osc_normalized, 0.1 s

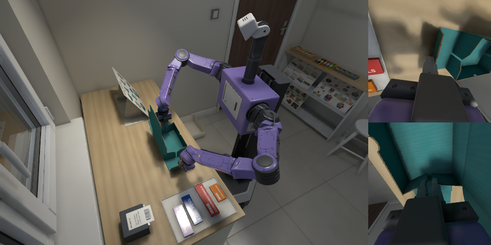R 502 -143 816, 1 0 -100, 99 14 1, 16. L 459 187 803, 6 -35 -93, 13 -92 36, 0. Base. Camera 653 797 1746, -22 -70 -69, -96 28 2

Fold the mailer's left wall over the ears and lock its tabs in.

[0.007, -0.016, -0.004, 0.000, 0.000, 0.000, 0.64, 0.000, 0.000, 0.000, 0.000, 0.000, 0.000, 1.00, 0.000, 0.000, 0.000]
